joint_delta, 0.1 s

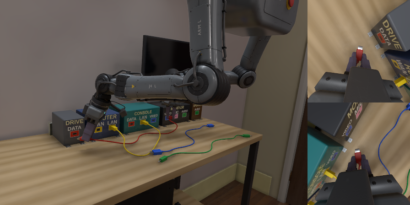R joints 16 13 -68 96 12 -99 101, 358 -31 81, 23 -26 -94, -75 -67 0, 18. L joints -21 5 12 108 11 -73 28, 348 413 61, 23 25 -94, 73 -69 0, 18. Torso joints 656. Base. Camera -369 741 347, 73 -66 -19, -66 -75 6

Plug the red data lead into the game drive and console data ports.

R517457479466469523461482 L513460564499395513437482 B500500500
